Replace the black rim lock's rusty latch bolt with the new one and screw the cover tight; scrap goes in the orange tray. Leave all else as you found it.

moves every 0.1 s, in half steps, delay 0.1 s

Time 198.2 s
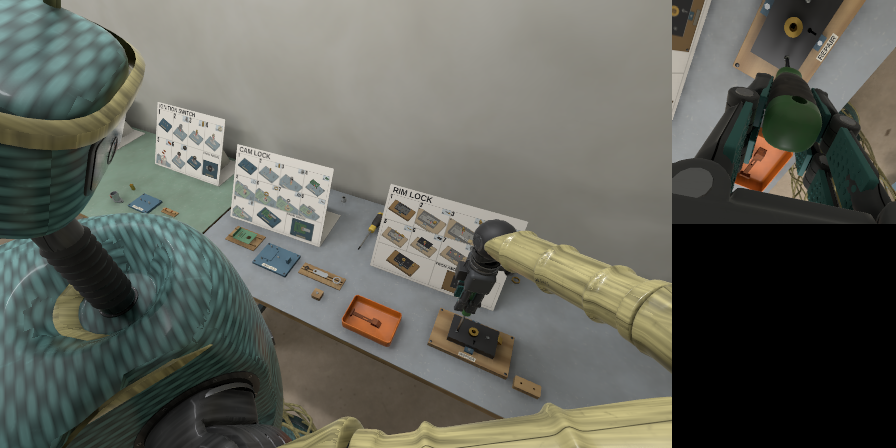C545 R576692369497600500477500403030e589576264

R506476487502438499500
R513482483502418499500
R518490482502406499500
R522496483503402497500
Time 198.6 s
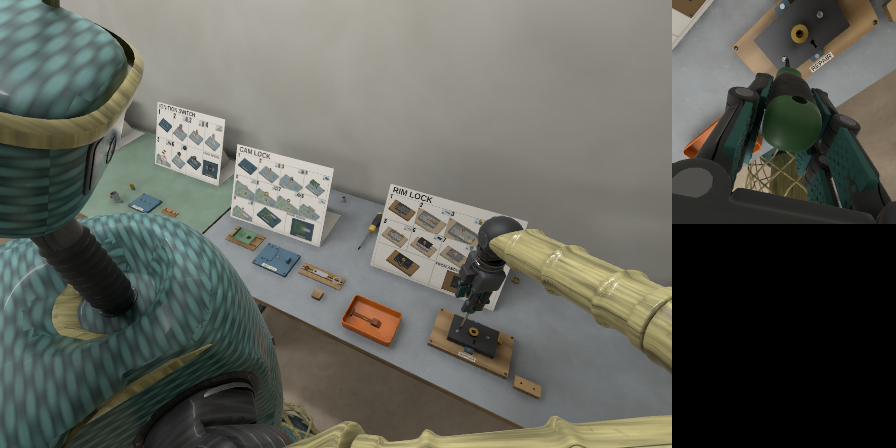C545 R578687366498600500519501402030e589576258

R524498482503404497500e505524468
R528498483501404496500e505524468
R531500486501406496500
R533502489501406498500
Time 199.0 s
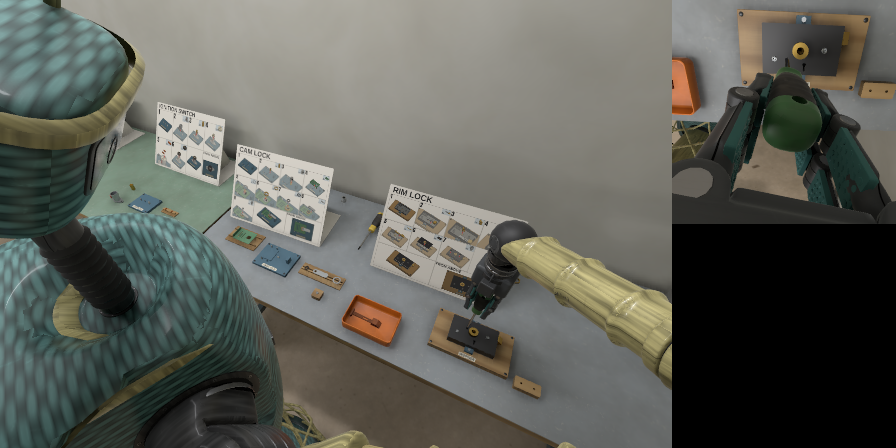C545 R583687362499600501579501439030e590580252

R533502493501404498500
R532502497501404496500
R532500499501404496500
R529500500501404496500
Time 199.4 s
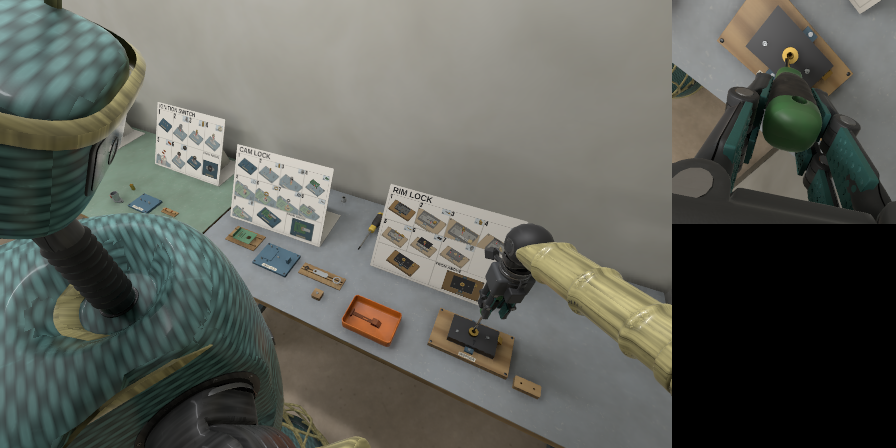C545 R590687360500600501600500506030e591584248

R529502502501406496500
R528502504499406496500
R527500508499404496500e504518499
R524500511499402496500
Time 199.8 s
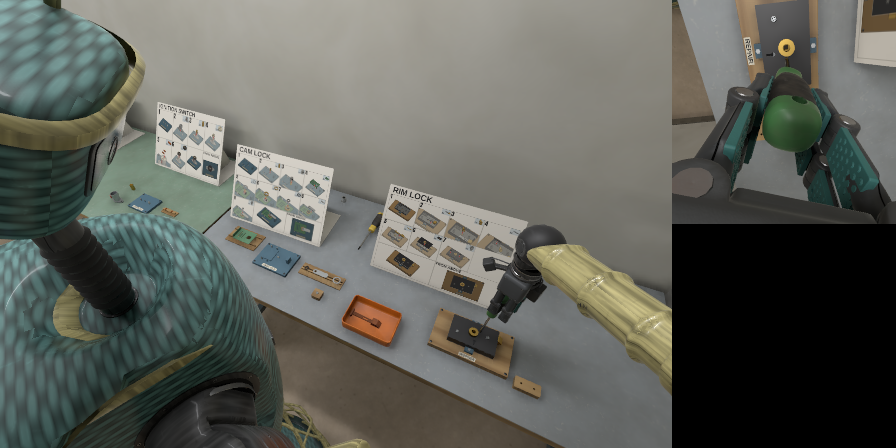C545 R597688360501600501571498570030e592586247

R522502509499402498500
R520500510499400496500
R516500511497400495500
R508500509497430497500
